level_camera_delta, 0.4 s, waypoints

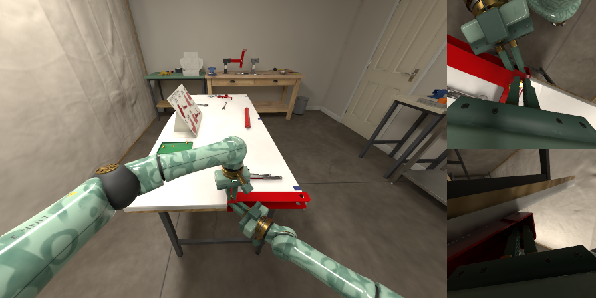R 35 494 350, -73 -1 69, -69 2 -73, 10. L 29 456 349, 0 100 0, -97 1 -23, 10. Base. Head 0 35. Camera 531, 0 57 82, 100 0 0

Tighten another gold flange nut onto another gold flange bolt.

R500499499500500500490 L495501501500602500490 B500500500
